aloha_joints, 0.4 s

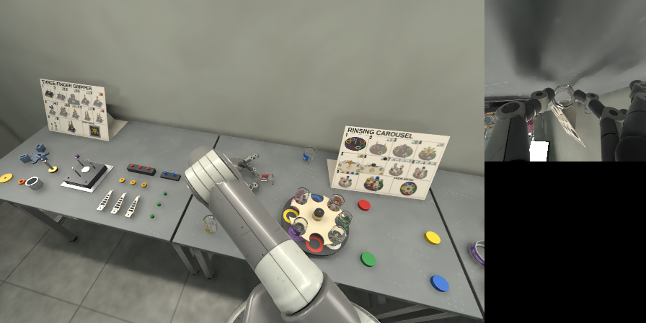R joints -58 68 -23 73 -47 73 29, 624 272 42, 32 -67 -67, 94 29 16, 34, tips 0 -32 175, 30 117 163, 0 26 178, -30 115 165. Torso joints 747. Base. Camera 17 178 855, 64 17 -75, 25 -97 0
[-1.007, 1.192, -0.396, 1.272, -0.826, 1.275, 0.513, 0.23, 0.000, -0.032, 0.175, 0.030, 0.117, 0.163, 0.000, 0.026, 0.178, -0.030, 0.115, 0.165, 0.747, 0.000, 0.000, 0.000]

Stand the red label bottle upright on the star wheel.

[-1.038, 0.964, -0.420, 1.421, -0.857, 1.260, 0.418, 0.13, 0.000, -0.010, 0.168, 0.030, 0.104, 0.172, 0.000, -0.006, 0.165, -0.030, 0.108, 0.170, 0.748, 0.000, 0.000, 0.000]
